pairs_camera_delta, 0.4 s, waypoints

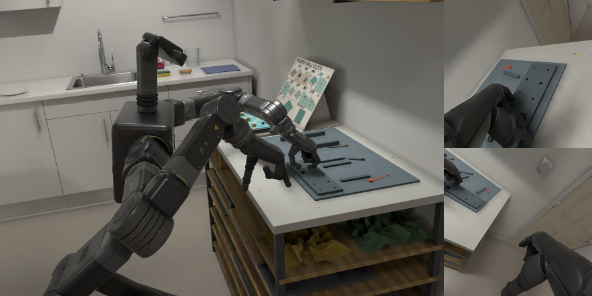R 111 88 1038, 7 93 36, 99 -9 6, 65, tips 15 -9 124, 15 99 126, 7 44 74, -10 40 66, -21 39 60. L 286 73 1472, 7 93 36, -95 -4 30, 9, tips 18 -30 106, 18 -64 108, 7 -44 74, -10 -40 66, -21 -39 60. Base. Camera 645, -7 -93 -36

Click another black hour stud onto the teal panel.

R: position x=-1 y=-1 z=+1 grip=-1 thumb thumb_x=+0 thumb_y=+0 thumb_z=+0 index index_x=+0 index_y=+4 index_z=-1 middle middle_x=+0 middle_y=+0 middle_z=-1 ring ring_x=+0 ring_y=+0 ring_z=-1 little little_x=+0 little_y=+0 little_z=+0 | L: position x=-2 y=-1 z=+2 rotation rx=-0.1 ry=+0.0 rz=-0.1 grip=+1 thumb thumb_x=+0 thumb_y=+0 thumb_z=+0 index index_x=+0 index_y=+0 index_z=+0 middle middle_x=+0 middle_y=+0 middle_z=-1 ring ring_x=+0 ring_y=+0 ring_z=+0 little little_x=+0 little_y=+0 little_z=+0 | base forward=+0 left=-1 turn_left=+0.0
